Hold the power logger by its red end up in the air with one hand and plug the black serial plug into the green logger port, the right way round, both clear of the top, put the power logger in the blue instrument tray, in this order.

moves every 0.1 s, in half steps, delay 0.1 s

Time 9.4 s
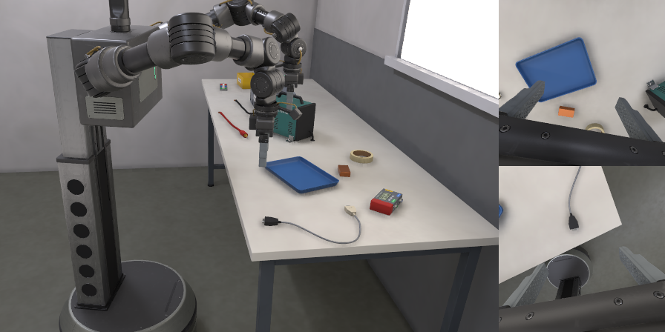C524 R513627553500600500492500400110e467540516 L540621667500600500508500600110e492538705

hold
B502500497
B507500487
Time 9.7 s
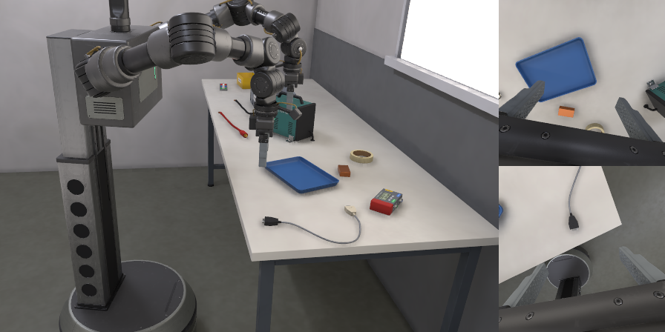C524 R513627552500600500492500400110e467540516 L540620667500600500508500600110e493538705

B513500475
L503502494 B519499463
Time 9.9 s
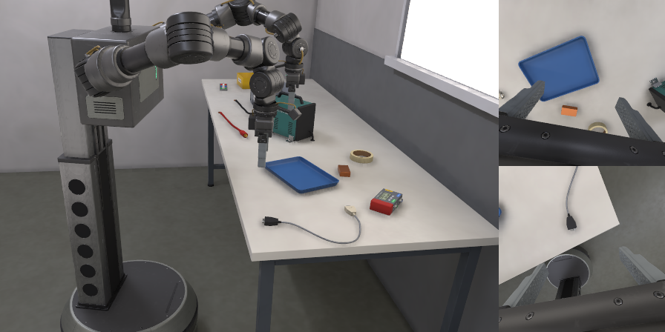C524 R512626548500600500488500401110e465540513 L544620662500600500512500599110e498538701

R503504494 B524499452
B530498442
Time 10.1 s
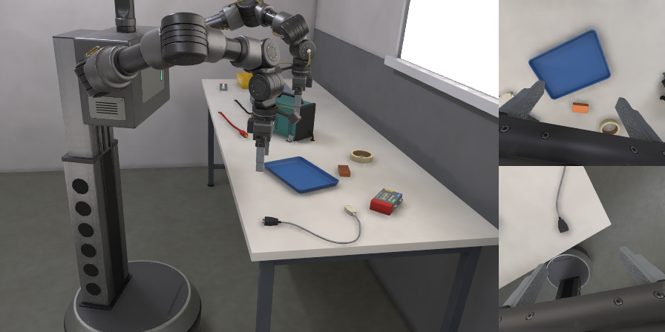C524 R511627538500600500481500402110e461540507 L551621649500600500519500598110e508538692

R498500496 L501500497 B534498436
R498500496 B536498431
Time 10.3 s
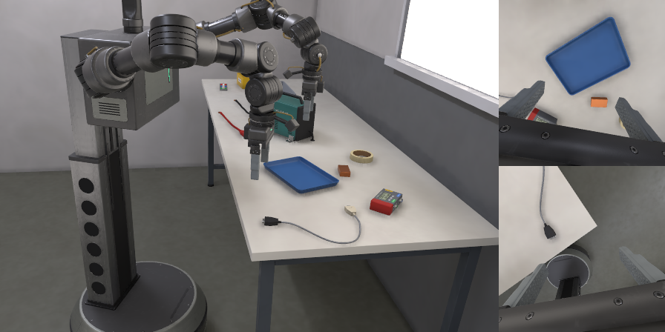C524 R508627524500600500471500404110e455540498 L559621630500600500529500596110e520538678

L501500497 B538497427
B539497424
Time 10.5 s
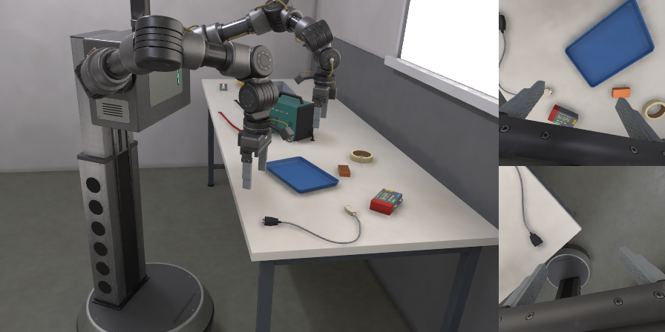C524 R503627510500600500461500408110e448540490 L566621610500600500539500592110e533538661

B539497426
B537497431
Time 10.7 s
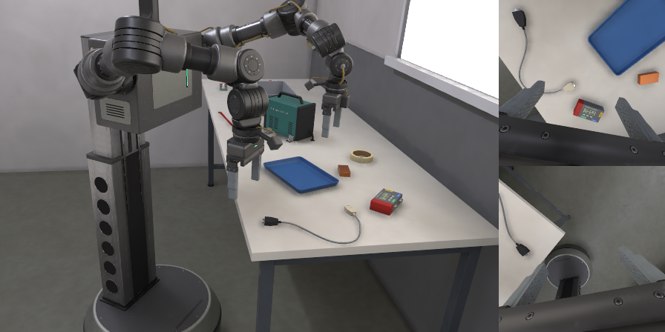C524 R497627495500600500450500413110e439540482 L570621587500600500550500587110e543538642

B535498434
L497498504 B531498441
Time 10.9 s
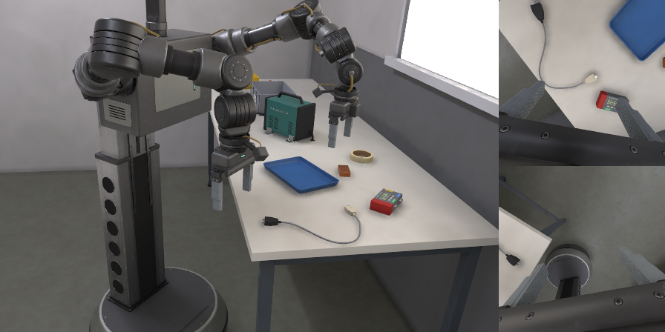C524 R489627483500600500441500419110e431540476 L572621567500600500558500581110e551538624

B526498450
R499498503 L497498504 B520499460
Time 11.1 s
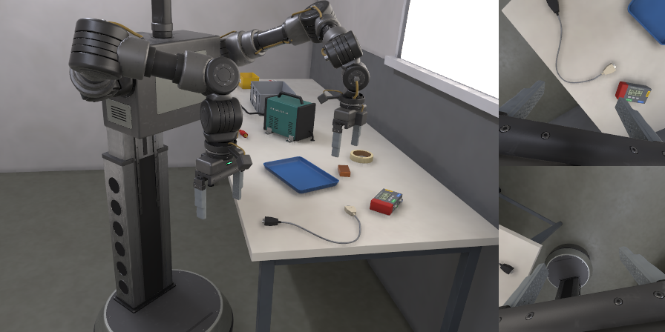C524 R483627474500600500435500424110e424540472 L572621551500600500565500576110e555538610

B515499472
L499498507 B509499483
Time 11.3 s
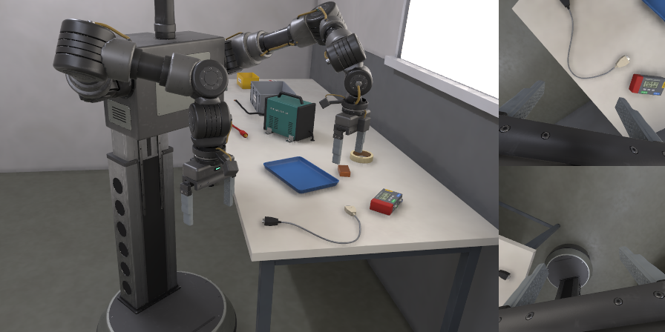C524 R478627469500600500432500427110e420540470 L571621542500600500568500573110e558538601

R503498505 L502498508
R503498505
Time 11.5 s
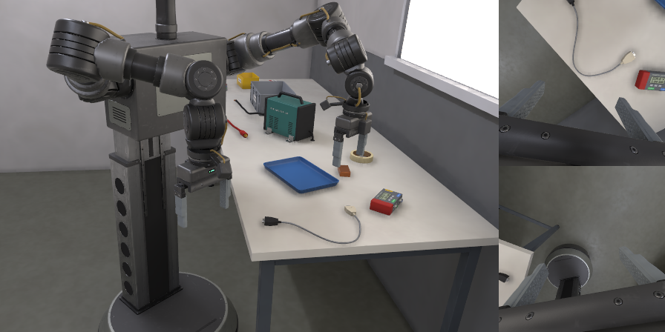C524 R478627468500600500431500428110e419540469 L571621540500600500569500573110e558538600

hold
hold
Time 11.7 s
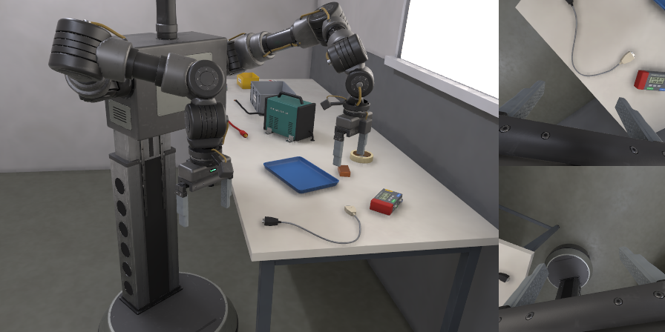C524 R478627469500600500431500428110e420540469 L571621541500600500569500573110e559538600

hold
hold
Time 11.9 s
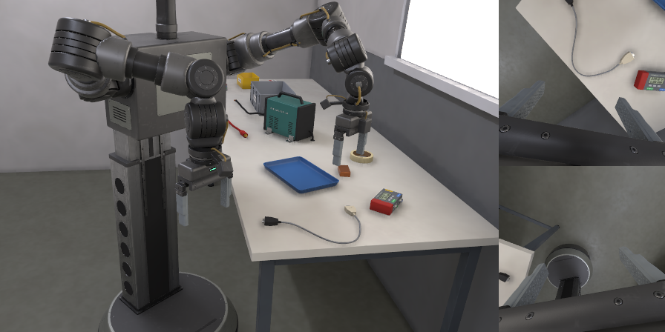C524 R478627469500600500431500428110e419540469 L571621541500600500569500572110e559538600

hold
hold
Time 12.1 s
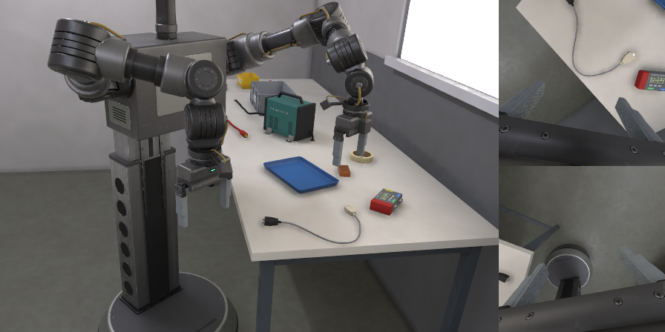C524 R478627468500600500431500428110e419540469 L571621540500600500569500572110e558538600

R498504517502500504460 L513510516502508499500
R493510533506500506460 L529524532502520499500
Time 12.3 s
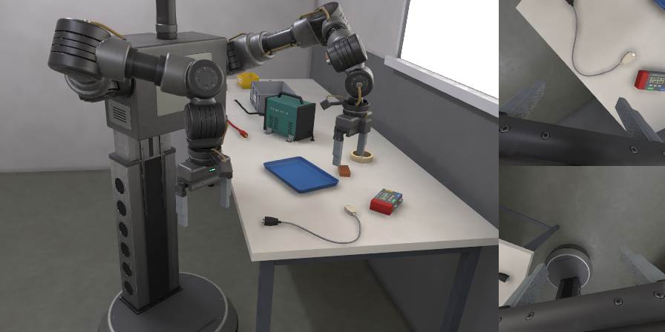C524 R478627470499600501431500428110e420540470 L572621542500600500570499571110e559538601

R492516552510498510460 L549540551504532498500
R492520568513498516463 L561548565505540497500
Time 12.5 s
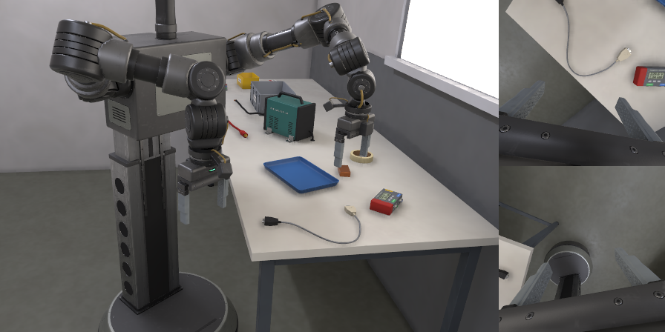C524 R477629475496600504431500427083e421541470 L577625546501600502578498563110e562539604

R490522574514498517500 L564554570505546497500
R489522575515498519500 L564558570506548499500
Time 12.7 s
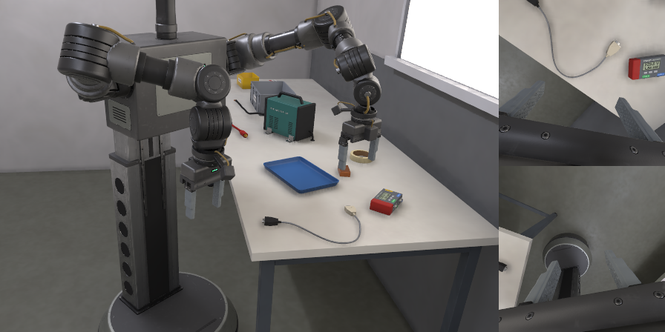C524 R476631483489599509432499427060e425542470 L584631554502600503587496549110e565542608

R488524573515498519500e542508514 L560560567508550498500e529536532
R486526574518498520500e545500519 L561562565510552497500e528546530
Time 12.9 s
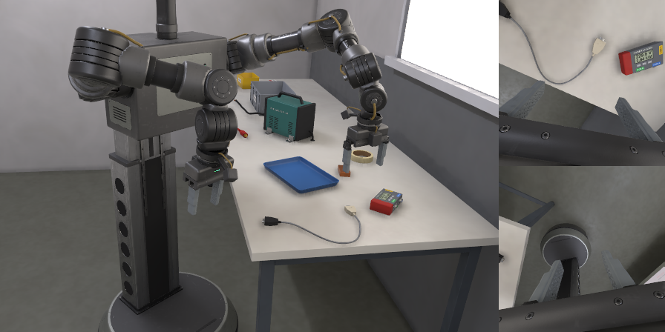C524 R475634490483597514432499426060e430544472 L590637561504600506595495532110e568545612

R487526571518498520500e546508518 L560566563511554499500e527552528
R489528570519498522500e546524513 L558568564511558499500e525554525
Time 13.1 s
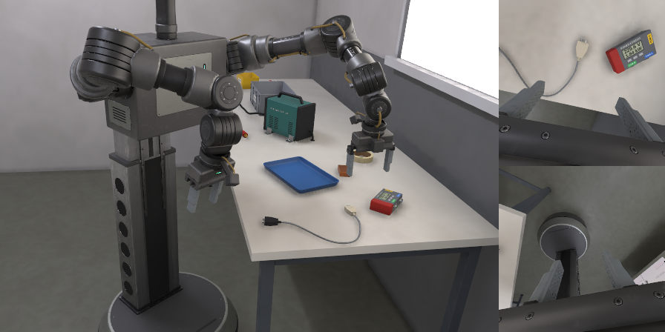C524 R473637498475595520433498426060e435544474 L596644568505599508599494512110e571551615

R489530570521498522500e548536512 L555572559512562500500e521556522
R488532569525498525500 L551576554512564500500e518560515
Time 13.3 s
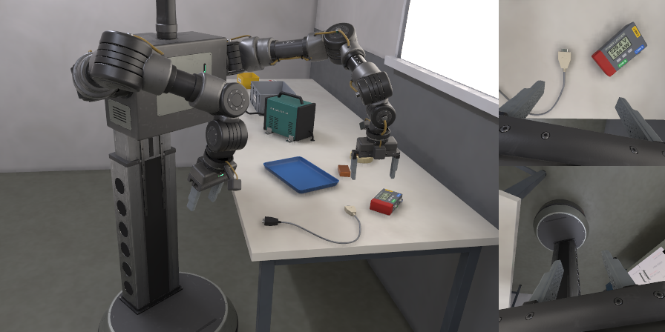C524 R472640506467591527434498425060e440548475 L602652574507599511599494489110e573557617

R487534564526498527500 L545578548513564502500e514564513
R488534557524498528500 L539576542514564504500e508564502
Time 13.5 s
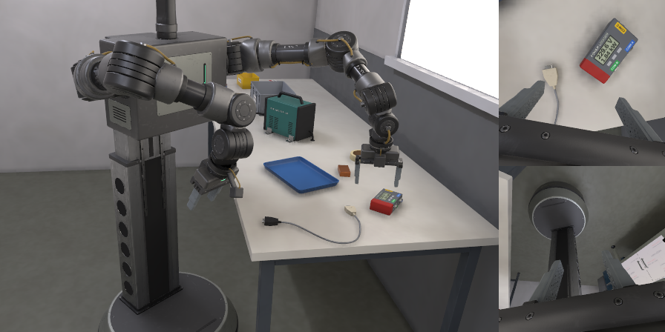C524 R471643513459584535434499424060e446553477 L607660579509599513594496466110e575564618

R491526542519498522500 L529560532513550502500e504556498
R494518526514498513500 L517538518507534501500e504534503
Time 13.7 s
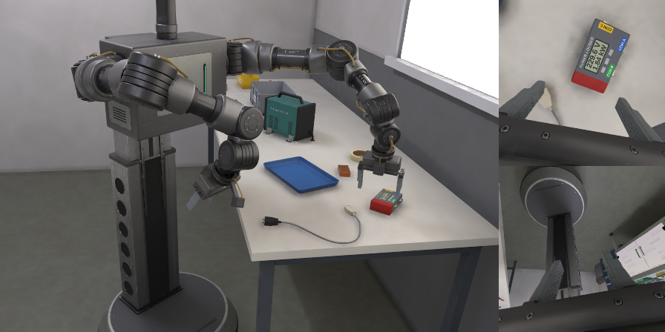C524 R470646517451577540435499424060e451558479 L611667583511598516586499448110e575570618

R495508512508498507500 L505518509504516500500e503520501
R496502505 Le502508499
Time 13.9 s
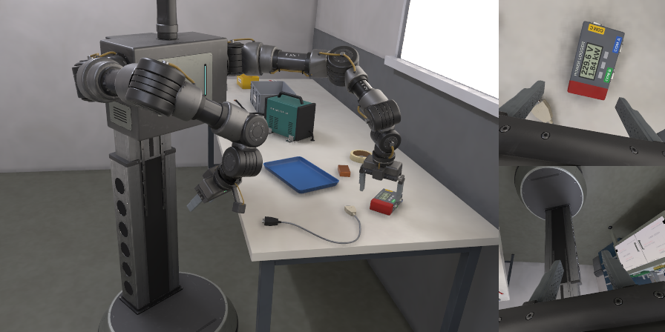C524 R470648519449574543436500423060e452560480 L612670584512598517582500442110e576572618

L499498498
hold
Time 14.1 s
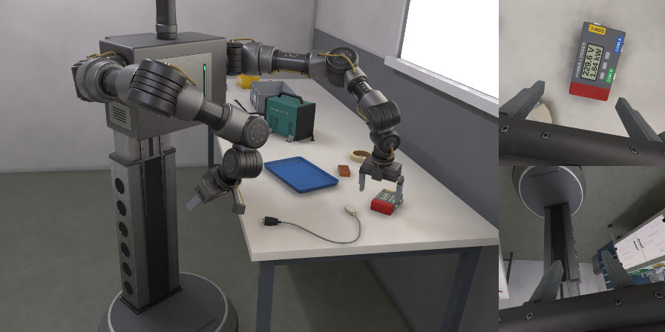C524 R469648519449574543436500423060e453560480 L612670584512598517582500442110e575573618

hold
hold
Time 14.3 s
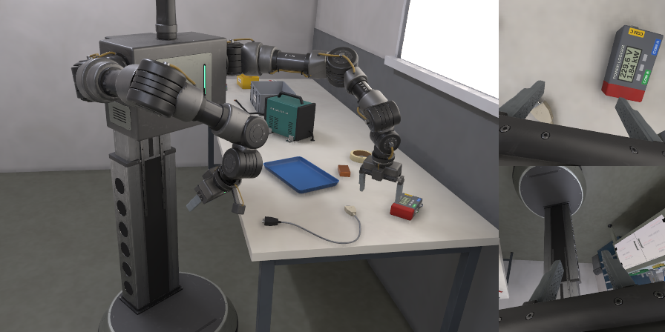C524 R470648519449574543436500423060e453560480 L612670584512598517582500442110e575573618

B500500500
B505500500
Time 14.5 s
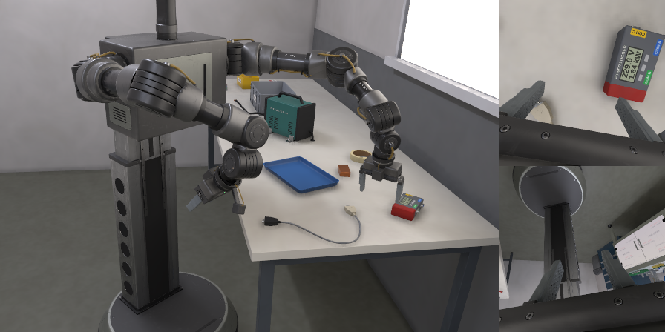C524 R470648519449574543436500423060e453560480 L612670584512598517582500442110e575572618

B517500500
B528500503
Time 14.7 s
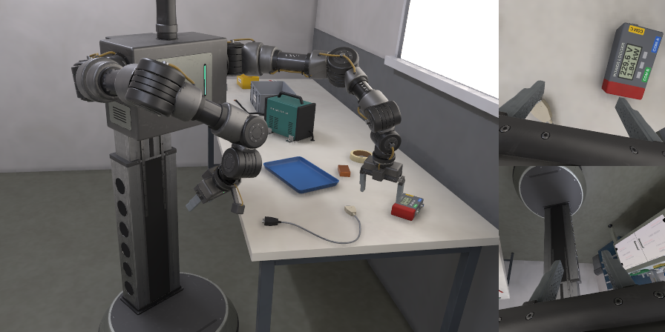C524 R469647517450575543435500424060e453560477 L613669580513598517581500441110e578572613

B531501509
B522501511
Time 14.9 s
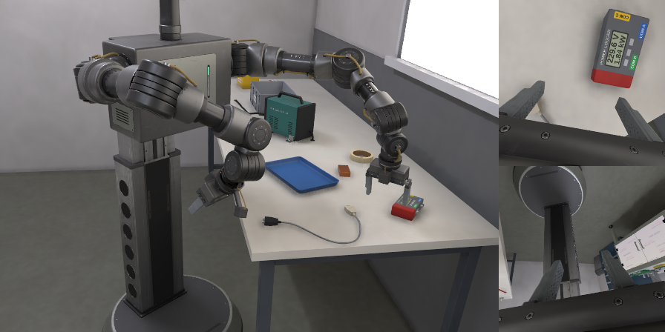C524 R475648511450574544434500424060e457560472 L618670573512598517581500441110e583572608

hold
hold
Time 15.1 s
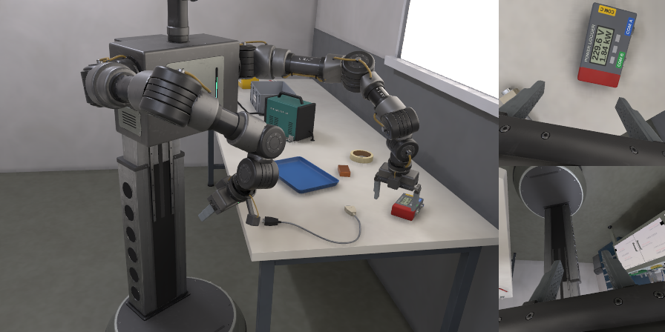C524 R481648508448573543436500423060e461560471 L623671574511598518582502443110e584572609

hold
hold
